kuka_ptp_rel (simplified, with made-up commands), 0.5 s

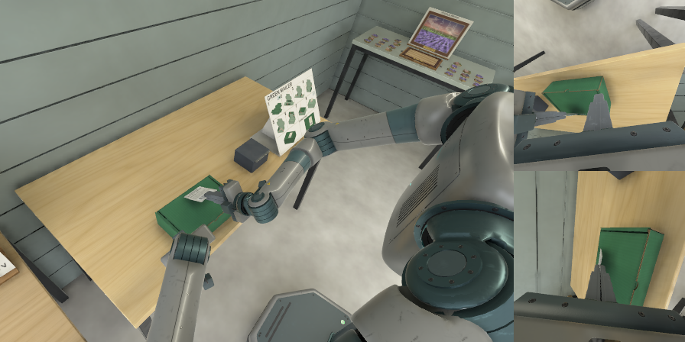R joints 48 10 -93 98 -8 -94 7, 618 27 143, 81 -9 -58, -57 6 -82, 0. L joints 36 53 -64 118 43 -56 52, 548 207 149, 40 -35 -85, 24 93 -27, 0. Torso joints 934. Base. Camera 253 479 910, 29 -62 -73, -82 -55 14

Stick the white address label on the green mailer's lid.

R: PTP_REL {A1 -2.23, A2 -0.77, A3 -2.34, A4 -3.27, A5 -2.28, A6 1.86, A7 2.85}
L: GRIP(0.3)
